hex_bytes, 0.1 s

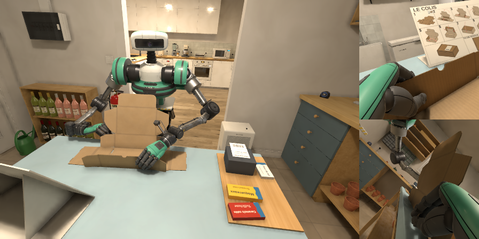R -376 515 816, 76 64 -12, 65 -75 8, 0, tips 15 41 124, 21 51 126, 4 49 125, -12 51 121, -27 53 109. L -160 505 592, -62 76 -21, 24 44 87, 0, tips 18 -46 122, 20 -60 124, 4 -51 125, -13 -52 122, -26 -54 108. Base. Camera 1341, 2 43 90, 100 -4 0

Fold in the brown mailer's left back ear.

75F8097FF7EE83C807FFF800800800800800800800800800800800800800800800800800800800800800FFF800800800800800800800800800800800800800800800800800800
